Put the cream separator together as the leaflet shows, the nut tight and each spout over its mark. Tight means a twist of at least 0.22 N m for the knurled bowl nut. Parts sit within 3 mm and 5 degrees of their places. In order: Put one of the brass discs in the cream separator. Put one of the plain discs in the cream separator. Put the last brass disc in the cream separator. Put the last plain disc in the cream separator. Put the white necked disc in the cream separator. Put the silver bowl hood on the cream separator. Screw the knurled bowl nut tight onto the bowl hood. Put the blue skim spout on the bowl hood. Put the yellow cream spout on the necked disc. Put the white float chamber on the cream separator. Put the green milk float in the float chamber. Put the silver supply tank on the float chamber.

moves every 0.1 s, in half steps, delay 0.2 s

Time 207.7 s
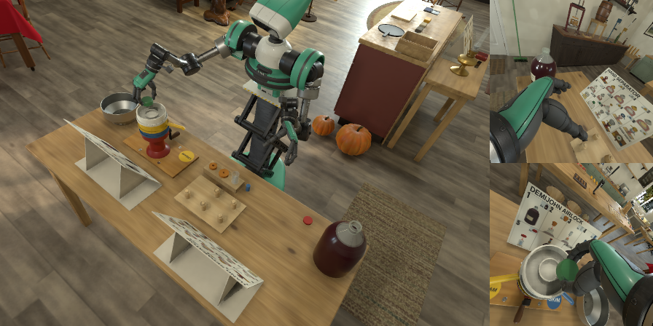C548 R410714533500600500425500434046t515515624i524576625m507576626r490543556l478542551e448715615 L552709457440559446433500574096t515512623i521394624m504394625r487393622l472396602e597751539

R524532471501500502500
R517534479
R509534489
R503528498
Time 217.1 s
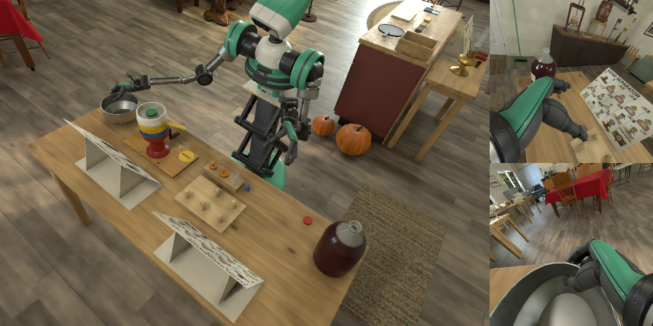C548 R336776611439559447434500575020t515528624i521563626m504564625r488562622l472566610e465742636 L552709457440559446433500574096t515512623i521394624m504394625r487393622l472396602e597751539

Ri500494500m500495500r500494500l500494500
Rt500504500i500494500m500495500l500494500
Rt500504501i500494500m500495500r500495500l500494500
Rt499504500m500495499
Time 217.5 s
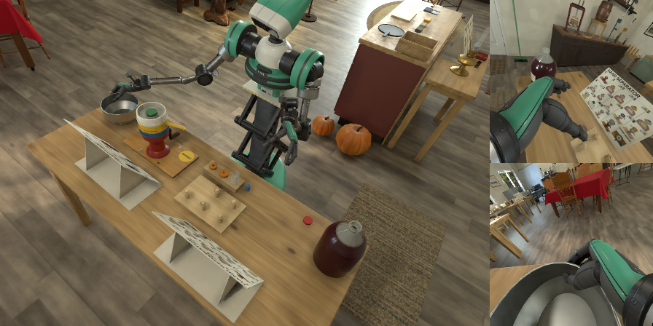C548 R336776611439559447434500575010t515532624i521556626m504557626r488555622l472558610e465742636 L552709457440559446433500574096t515512623i521394624m504394625r487393622l472396602e597751539

Rt499505500i500497499m500495500
Rt500506500
Rt500506500
Rt501506498i499495499m500498499r500497500l501497500
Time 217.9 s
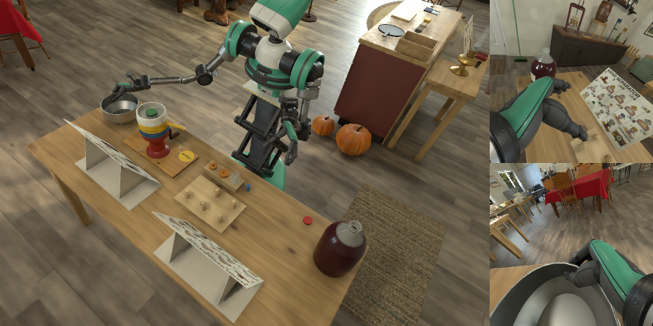C548 R336776611439559447434500575000t515537625i521552626m504551626r488551622l472553610e465742636 L552709457440559446433500574096t515512623i521394624m504394625r487393622l472396602e596751539

Rt502518493i499489496m500495497r500496500l501496500
Rt504528486i498482492m500492495r501495498
R500496500499500498500t504531484i498482491m500491494r501495498
R500478500494500495500t504533483i498482491m501490495
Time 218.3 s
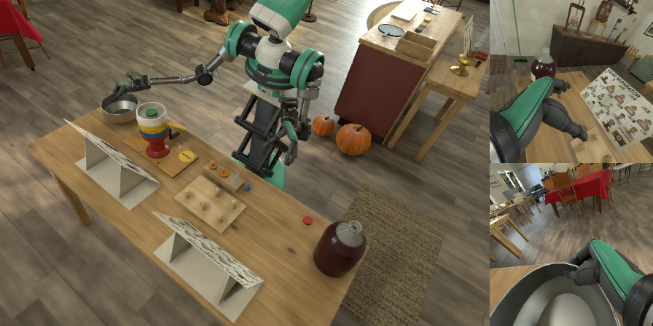C548 R336776611439559447434499575000t515539625i521550625m504550625r487549622l473550610e465742636 L552709457440559446433500574096t515512623i521394624m504394625r487393622l472396602e597751539

R498458501491500491500t504532484m501491496
R498440504488500489500i498482492
R500434500488500489500r501493497e489490515
R507424485491498494500e492492513
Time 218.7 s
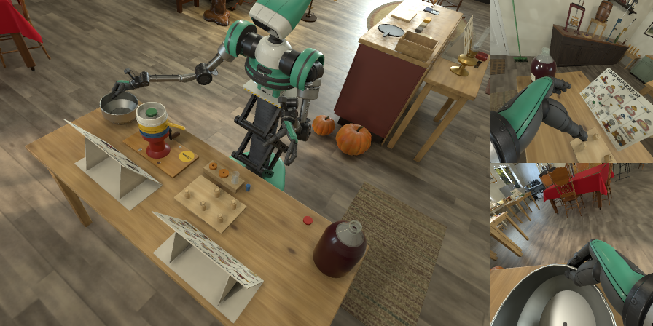C548 R336771611442559445434505575000t514539624i520549625m504550625r487550623l473549610e464741637 L551709457440559446433500574096t515512623i521394624m504394625r487393622l472396602e597751539

R515416470496494498500i499485493r502492496
R523408457499492498500
R528404449499490498500
R527402444497490500500
